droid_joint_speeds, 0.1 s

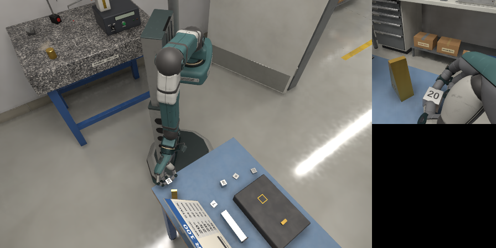R joints 95 64 116 -51 51, 48 -533 20, 43 -42 -80, -69 -73 0, 10, tips 18 29 106, 18 63 108, 6 44 70. Torso joints 793. Base. Camera 197 -965 1047, -10 60 -79, 99 17 0

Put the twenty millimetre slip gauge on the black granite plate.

[0.04, -0.45, -0.03, 0.48, -0.03, 1.00, 0.000, 0.000, 0.000, 0.000, 0.000, 0.000, 0.000, 0.000, -0.019, 0.000, 0.000, 0.000, 0.00]
